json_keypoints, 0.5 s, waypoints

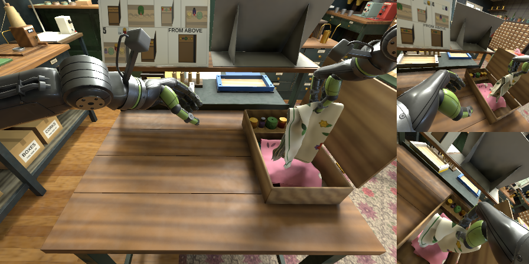R 530 -305 280, 1 0 -100, 99 11 1, 0, tips 15 31 123, 21 46 124, 8 46 125, -13 47 122, -28 49 109. L 467 16 301, -3 -76 -65, -100 6 -2, 50, tips 15 -14 124, 21 -79 125, 4 -80 125, -12 -80 121, -27 -82 109. Base. Head 0 40. Camera 108 11 541, 76 -1 -65, 0 -100 1
{"right": {"points": [528.1, -305.4, 400.5, 519.7, -306.2, 280.3, 539.9, -304.0, 280.6], "thumb": [15.0, 30.7, 123.5], "index": [21.2, 45.7, 124.0], "middle": [7.6, 46.4, 125.1], "ring": [-13.0, 47.0, 121.9], "little": [-27.7, 48.6, 109.3]}, "left": {"points": [470.7, 106.6, 379.3, 431.7, 18.1, 300.1, 501.7, 13.5, 301.7], "thumb": [15.3, -14.3, 124.4], "index": [20.6, -79.2, 125.2], "middle": [4.3, -79.6, 125.3], "ring": [-12.3, -80.0, 121.4], "little": [-27.2, -82.0, 109.3]}, "base": [0.0, 0.0, 0.000], "head": [-0.001, 0.699]}

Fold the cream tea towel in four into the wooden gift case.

{"right": {"points": [510.2, -276.7, 435.8, 501.6, -277.1, 315.7, 521.5, -274.9, 315.9], "thumb": [18.3, 57.5, 113.3], "index": [19.0, 31.8, 116.5], "middle": [5.2, 38.4, 120.6], "ring": [-13.0, 46.8, 121.7], "little": [-27.6, 48.5, 109.3]}, "left": {"points": [463.2, 48.8, 393.1, 440.3, -57.8, 331.7, 510.3, -50.2, 332.9], "thumb": [15.4, -14.0, 124.4], "index": [20.6, -79.3, 125.2], "middle": [4.3, -79.9, 125.3], "ring": [-12.4, -79.8, 121.4]}, "base": [0.0, -0.4, 0.000]}
